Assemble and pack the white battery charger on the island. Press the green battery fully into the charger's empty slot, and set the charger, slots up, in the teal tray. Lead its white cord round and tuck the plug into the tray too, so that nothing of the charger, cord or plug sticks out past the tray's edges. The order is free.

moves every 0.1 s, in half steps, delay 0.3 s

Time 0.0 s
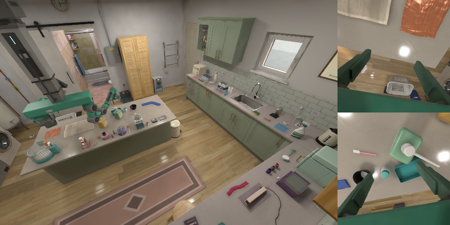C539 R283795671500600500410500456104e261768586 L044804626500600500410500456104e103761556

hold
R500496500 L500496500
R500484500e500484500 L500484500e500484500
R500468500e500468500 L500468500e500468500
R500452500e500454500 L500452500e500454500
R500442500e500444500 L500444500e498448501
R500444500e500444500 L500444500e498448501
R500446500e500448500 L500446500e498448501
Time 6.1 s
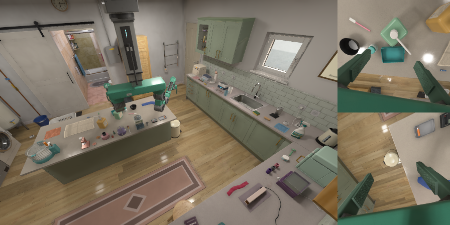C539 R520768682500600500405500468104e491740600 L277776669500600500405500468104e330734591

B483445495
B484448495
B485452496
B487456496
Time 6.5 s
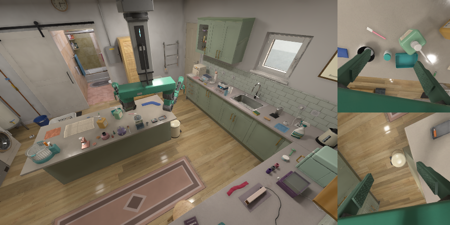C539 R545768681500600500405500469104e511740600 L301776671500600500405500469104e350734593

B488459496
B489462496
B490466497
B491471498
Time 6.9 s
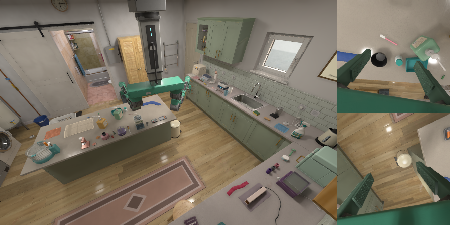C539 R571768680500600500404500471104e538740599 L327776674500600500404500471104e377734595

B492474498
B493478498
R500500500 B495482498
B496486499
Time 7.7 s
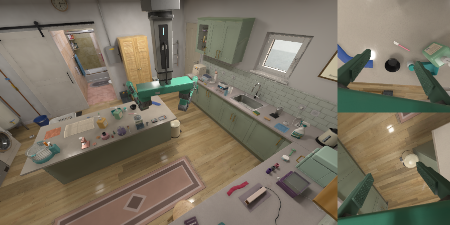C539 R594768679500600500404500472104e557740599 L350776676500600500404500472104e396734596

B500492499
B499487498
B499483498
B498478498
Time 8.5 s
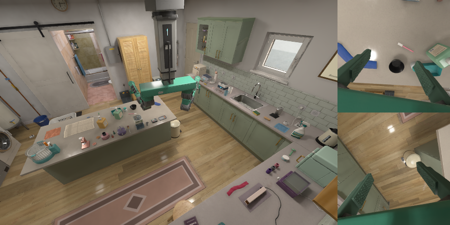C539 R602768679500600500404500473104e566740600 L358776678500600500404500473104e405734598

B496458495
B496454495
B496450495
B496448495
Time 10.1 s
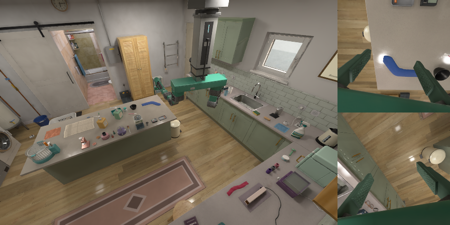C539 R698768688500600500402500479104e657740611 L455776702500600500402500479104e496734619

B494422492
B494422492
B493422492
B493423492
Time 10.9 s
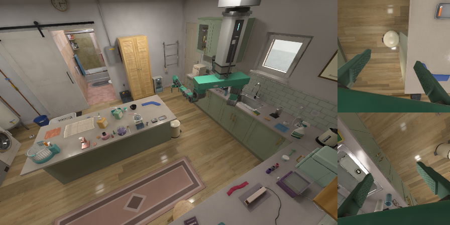C539 R769768689500600500401500484104e724740615 L526776715500600500401500483104e563734631

B494427492
B494428493
B494430493
B495432493
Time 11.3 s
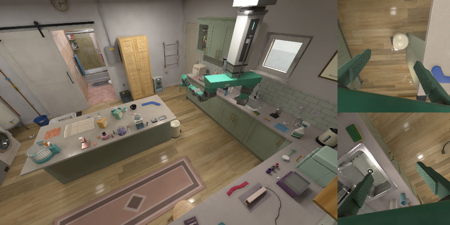C539 R804768689500600500401500486104e756740616 L562776721500600500401500486104e597734636

B495434493
B495437494
B495440494
B495443494
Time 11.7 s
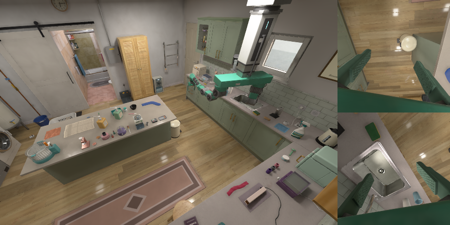C539 R839768688500600500401500488104e794740616 L598776726500600500401500488104e635734640

B496446494
B496449495
B497453495
B497457495
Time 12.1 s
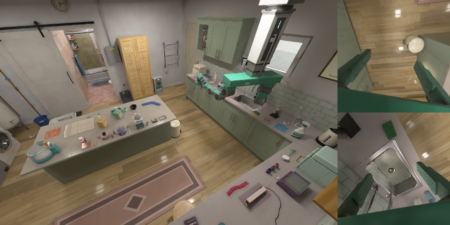C539 R863768687500600500401500490104e813740615 L622776728500600500401500490104e654734641

B497460496
B497464496
B497468497
B498473497
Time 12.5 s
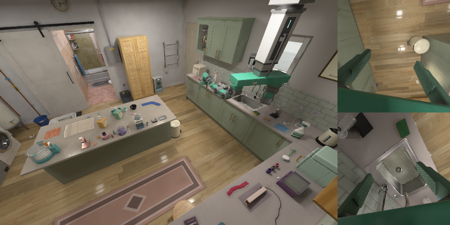C539 R885768686500600500400500491104e834740615 L645776730500600500400500491104e675734643

B498477498
B499481498
B499485498
B499490499
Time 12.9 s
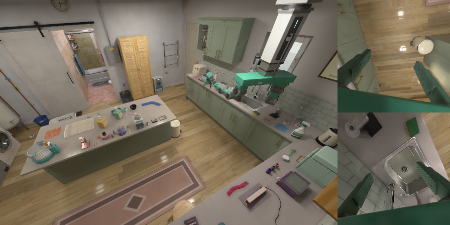C539 R900768685500600500400500492104e848740614 L660776731500600500400500492104e690734644

B499494500
hold
hold
hold
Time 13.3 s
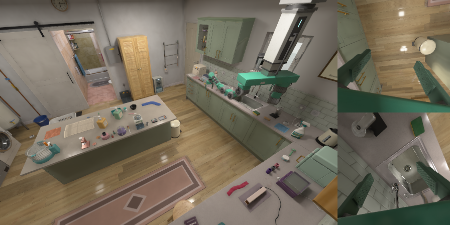C539 R907768684500600500400500493104e855740614 L668776732500600500400500493104e697734645

hold
hold
R506504491500500500470
R513510478
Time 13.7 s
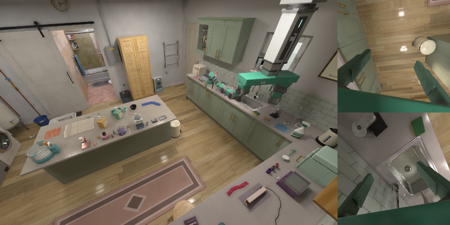C539 R907768684500600500400500493104e855740614 L668776732500600500400500493104e697734644

R528520457
R539530438
R548540421e499536468 Le500498500
R554542412
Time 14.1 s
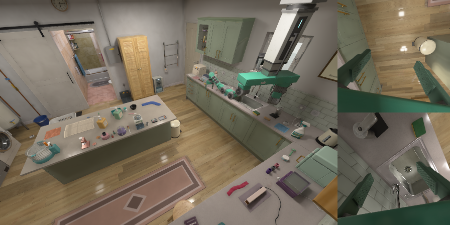C539 R909769681500600500400500493104e855741613 L668776732500600500400500493104e697734644

R557544410
R559542408
R557546410e498518471
R557546410500502500500
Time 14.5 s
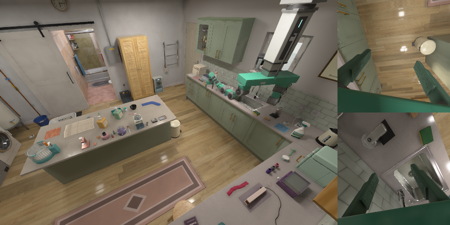C539 R919777666500600500400500493074e855747607 L668776732500600500400500493104e697734644

R556546411500506500500
R556550411499510498500
R555552414499514498500
R554554415499518498500
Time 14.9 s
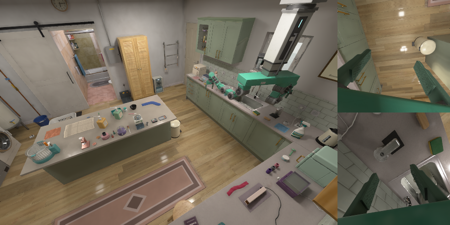C539 R931786649500600501400500493074e855751601 L668776732500600500400500493104e697733644

R555556416500524500500
R553560418500528500500
R552564419500532500500
R548564421499536498500
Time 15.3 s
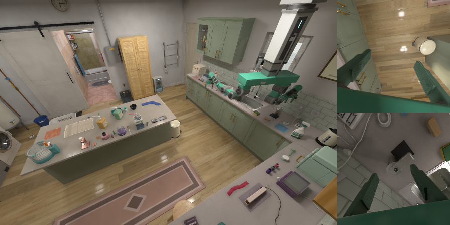C539 R944797630500600500400500506074e859757597 L668776732500600500400500493104e697733644

R548568421499540498500
R550570423499544498500
R550572423499548498500
R548572424499548498500
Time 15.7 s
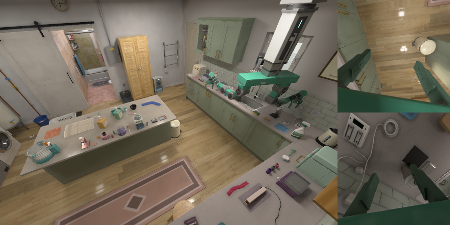C539 R954810615500600500404499530074e863762594 L668776732500600500400500493104e697733644

R548572424499548498500
R548572424499548498500
R548572424500548500500
R546570425500548500500
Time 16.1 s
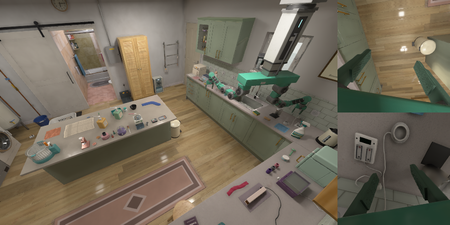C539 R963823602500600500417500555074e869764592 L668776732500600500400500493104e697733644

R544566429499544498500
R542558439500540497500
R531544454500530497500
R520528470499520498500
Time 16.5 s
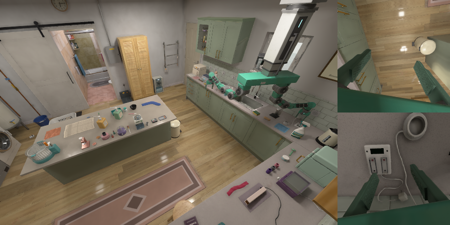C539 R973837587499600500439499579074e878764588 L668776732500600500400500493104e697733644

R509512488
hold
R500500500
hold
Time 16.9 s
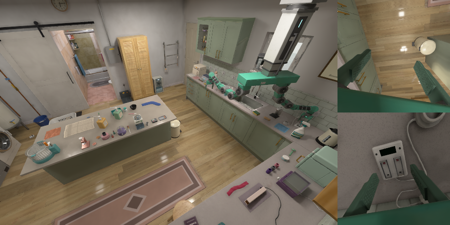C539 R979845579500600500454500589074e886762585 L668776732500600500400500493104e697733644

hold
R502508499500500500524
R502518499
R500528497
R499532496
R499536496
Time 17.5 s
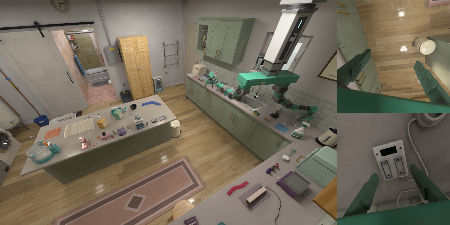C539 R979846579500600500454500589074e887761585 L668776732500600500400500493104e697733644

R502534496
R500536497
R500534497
R499530498
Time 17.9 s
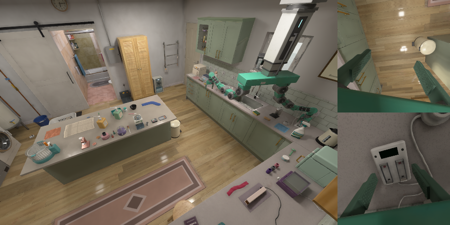C539 R979851578500600500454500589085e889761585 L668776732500600500400500493104e697733644

R501524502e512488499
R500514500
hold
hold
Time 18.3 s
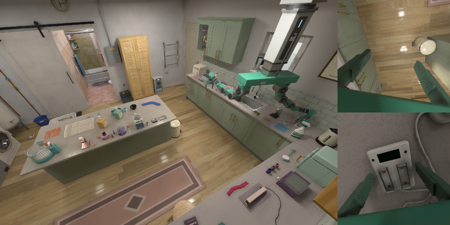C539 R979858578500600500454500589098e891760584 L668776732500600500400500493104e697733644

R498500501500500500474
hold
hold
hold
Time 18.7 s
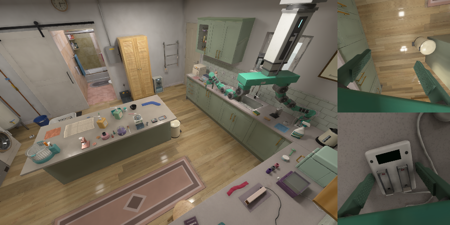C539 R979860578500600500454500589098e892759584 L668776732500600500400500493104e697733644

hold
hold
hold
hold
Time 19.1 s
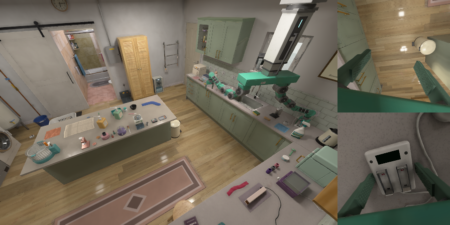C539 R979860578500600500454500589090e892759584 L668776732500600500400500493104e697733644

hold
hold
hold
hold
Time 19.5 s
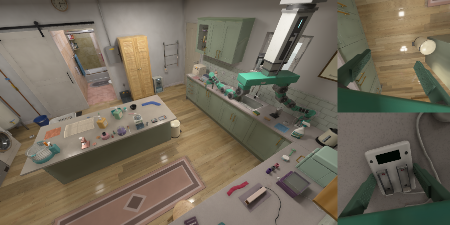C539 R979860578500600500454500589084e892759584 L668776732500600500400500493104e697733644

R502488499
R502474499
R502452499
R500436500
R499424498
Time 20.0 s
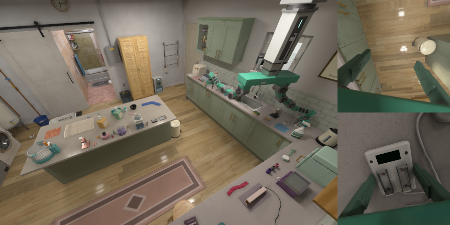C539 R979860578500600500454500589084e892759584 L668776732500600500400500493104e697733644

R499418496
R498412494
R498408494
R496404495
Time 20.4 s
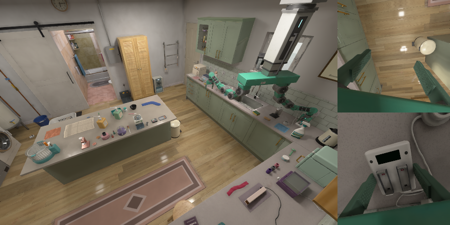C539 R979848578500600500454500589084e887761585 L668776732500600500400500493104e697733644

R495402494
R495404494
R495404494
R495404494
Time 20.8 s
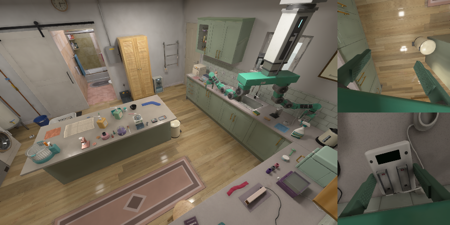C539 R978830576500600500454500589084e884760584 L668776732500600500400500493104e697733644

R495404494
R497402492
R497402492
R497404492
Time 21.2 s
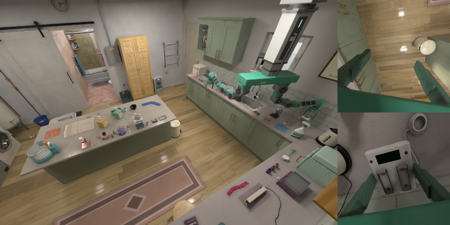C539 R977812575500600500454500589084e883757584 L668776732500600500400500493104e697733644

R495404494
R495404494
R495402494
R497404492
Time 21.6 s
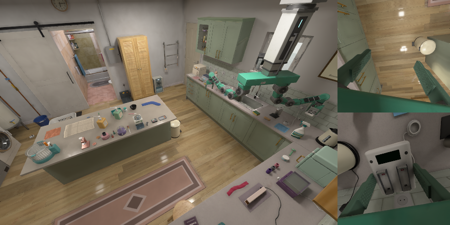C539 R976793574500600500454500589084e884751583 L668776732500600500400500493104e697733644

R497404492
R495408494
R495414494
R496432495
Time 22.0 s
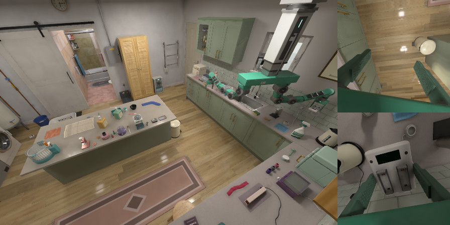C539 R975774573500600500454500589084e886742583 L668776732500600500400500493104e697733644

R498454497
R499480498
R500492500
hold
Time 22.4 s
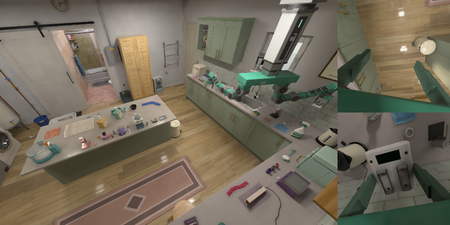C539 R974758571500600500454500589084e887730582 L668776732500600500400500493104e697733644

hold
hold
hold
hold
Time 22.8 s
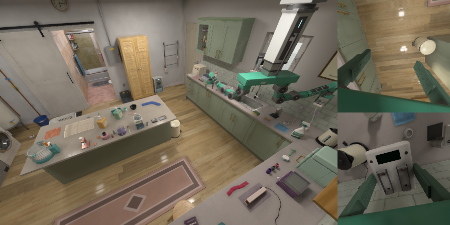C539 R974755571500600500454500589084e887727582 L668776732500600500400500493104e697733644

hold
hold
hold
hold
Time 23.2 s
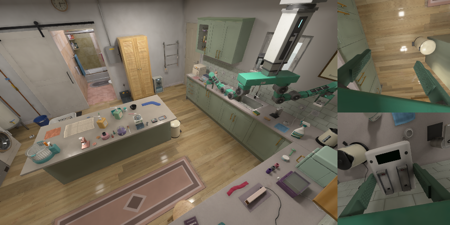C539 R974755571500600500454500589084e887728582 L668776732500600500400500493104e697733644

hold
hold
hold
hold
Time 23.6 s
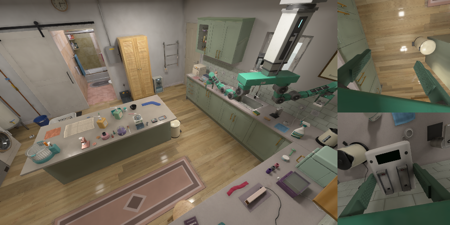C539 R974755571500600500454500589084e887728582 L668776732500600500400500493104e697733644

hold
hold
hold
hold
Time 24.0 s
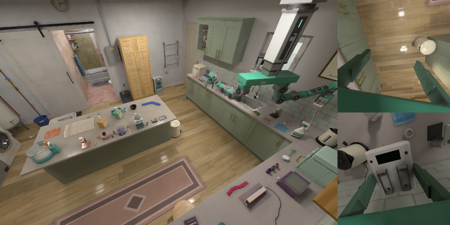C539 R974755571500600500454500589084e887728582 L668776732500600500400500493104e697733644

hold
hold
hold
hold
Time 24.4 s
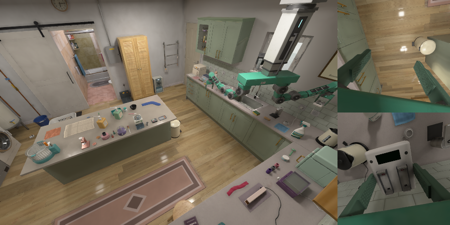C539 R974755571500600500454500589084e887728582 L668776732500600500400500493104e697733644

hold
hold
hold
hold
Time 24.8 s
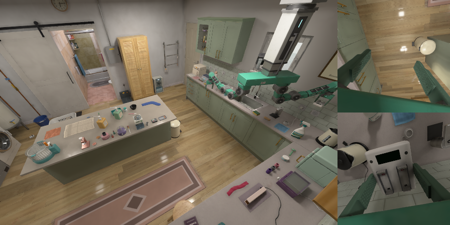C539 R974755571500600500454500589084e887728582 L668776732500600500400500493104e697733644

hold
hold
hold
hold
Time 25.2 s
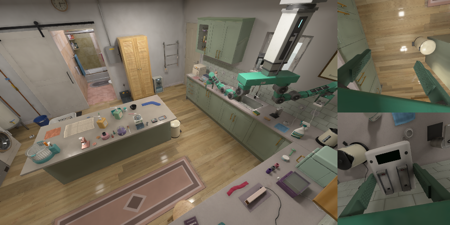C539 R974755571500600500454500589084e887728582 L668776732500600500400500493104e697733644

hold
hold
hold
hold
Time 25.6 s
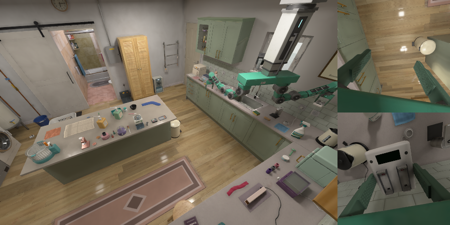C539 R974755571500600500454500589084e887728582 L668776732500600500400500493104e697733644

hold
hold
hold
hold
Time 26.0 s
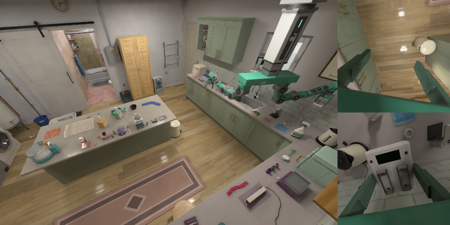C539 R974755571500600500454500589084e887728582 L668776732500600500400500493104e697733644

hold
hold
hold
hold
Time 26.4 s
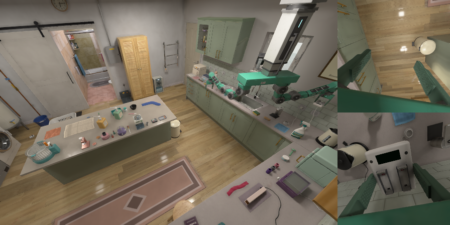C539 R974755571500600500454500589084e887728582 L668776732500600500400500493104e697733644

hold
hold
hold
hold
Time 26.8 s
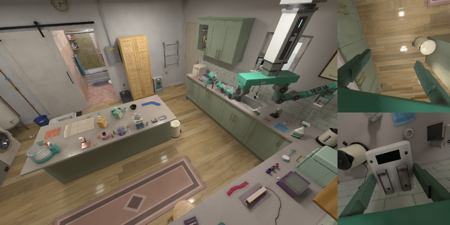C539 R974755571500600500454500589084e887728582 L668776732500600500400500493104e697733644

hold
hold
hold
hold
